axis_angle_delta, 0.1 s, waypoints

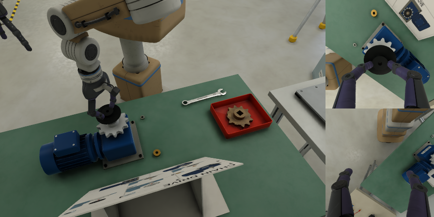R 362 -191 339, 0 0 -100, 0 100 0, 126, tips 0 -74 146, 0 74 147. L 360 180 194, 0 0 -100, 100 6 0, 32, tips 0 26 146, 0 -23 146. Base. Camera 604 595 718, -51 -38 -77, -54 84 -6

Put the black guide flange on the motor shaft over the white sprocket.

right position: 0.0 0.0 0.0; thumb: 0.0 0.0 0.0; index: 0.0 0.0 0.0
left position: 0.0 0.0 -1.5; rotation: 0.52 -0.05 -0.85 0.6; gripper: 1.6; thumb: 0.0 -0.8 -0.2; index: 0.0 1.0 -0.3
base: 0.0 0.0 0.0
